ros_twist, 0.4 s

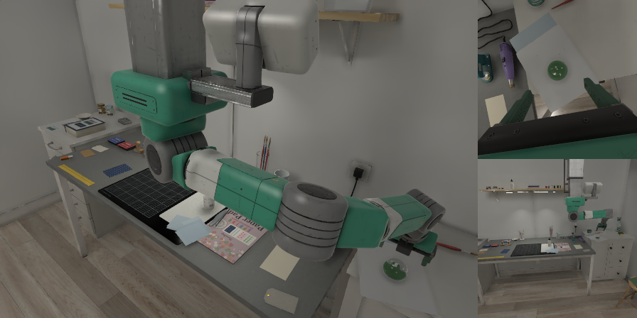R 487 365 218, -1 44 -90, 100 1 -1, 99. Base. Camera 490 -401 811, -54 70 -46, 79 62 3

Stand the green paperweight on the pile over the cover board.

finished: true
